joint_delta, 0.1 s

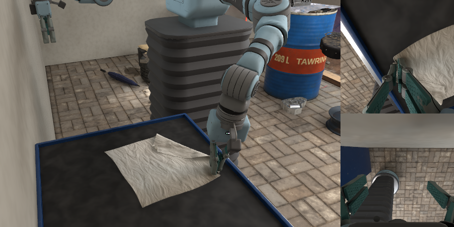R joints 70 0 45 0 -115 0, 552 -214 1126, 0 0 -100, 0 -100 0, 120. L joints -18 78 59 101 -71 -146, 234 599 980, 7 -18 -98, 94 -32 13, 2. Torso joints 488. Camera 563 1139 1456, -32 -82 -47, -93 37 -2

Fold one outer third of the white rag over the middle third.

R506497487498506502500 L542475483459473496498
